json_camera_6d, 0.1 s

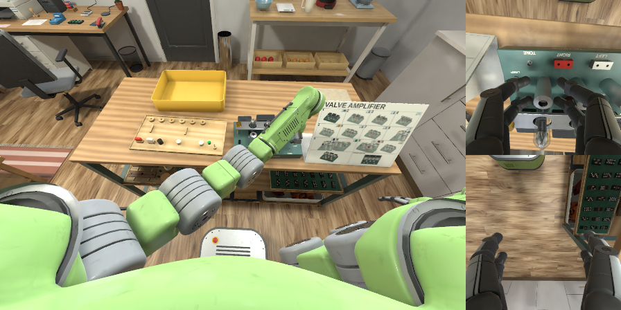R 599 235 568, 0 52 86, 1 -86 52, 126, tips 18 -74 147, 18 74 147, -18 74 147, -18 -74 147. L 249 -81 736, 2 37 93, -100 1 1, 42, tips 18 29 147, 18 -29 147, -18 -26 146, -18 26 146. Base. Camera 1478, 0 -52 -86
{"right": {"position": [0.599, 0.235, 0.568], "rotation": [-1.000, -0.007, 0.008, 0.010, -0.856, 0.517], "gripper": 0.126, "thumb": [0.018, -0.074, 0.147], "index": [0.018, 0.074, 0.147], "middle": [-0.018, 0.074, 0.147], "ring": [-0.018, -0.074, 0.147]}, "left": {"position": [0.249, -0.081, 0.736], "rotation": [0.006, 0.930, -0.366, -1.000, 0.012, 0.014], "gripper": 0.042, "thumb": [0.018, 0.029, 0.147], "index": [0.018, -0.029, 0.147], "middle": [-0.018, -0.026, 0.146], "ring": [-0.018, 0.026, 0.146]}, "base": [0.000, 0.000, 0.000]}

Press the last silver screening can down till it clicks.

{"right": {"position": [0.599, 0.235, 0.568], "rotation": [-1.000, -0.007, 0.008, 0.010, -0.855, 0.518], "gripper": 0.126, "thumb": [0.018, -0.074, 0.147], "index": [0.018, 0.074, 0.147], "middle": [-0.018, 0.074, 0.147], "ring": [-0.018, -0.074, 0.147]}, "left": {"position": [0.248, -0.084, 0.731], "rotation": [0.006, 0.930, -0.366, -1.000, 0.012, 0.014], "gripper": 0.041, "thumb": [0.018, 0.028, 0.147], "index": [0.018, -0.029, 0.147], "middle": [-0.018, -0.028, 0.147], "ring": [-0.018, 0.028, 0.147]}, "base": [0.000, 0.000, 0.000]}
